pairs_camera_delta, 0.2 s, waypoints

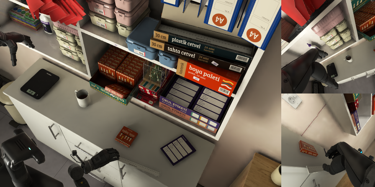R -150 336 1500, 60 14 79, 63 -70 -35, 26, tips 15 26 124, 21 67 126, 4 67 125, -12 68 122, -28 70 109. L -507 -169 1187, 0 59 81, -42 73 -54, 96, tips 15 12 123, 21 -106 124, 4 -106 125, -13 -107 122, -28 -104 102. Camera 1470, 0 -59 -81

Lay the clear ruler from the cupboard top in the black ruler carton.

R: position x=-3 y=+2 z=+3 rotation rx=+1.0 ry=+2.2 rz=-0.4 grip=+1 thumb thumb_x=+0 thumb_y=+0 thumb_z=+0 index index_x=+0 index_y=+0 index_z=+0 ring ring_x=+0 ring_y=+1 ring_z=+0 little little_x=+0 little_y=+0 little_z=+0 | L: position x=+0 y=+0 z=+0
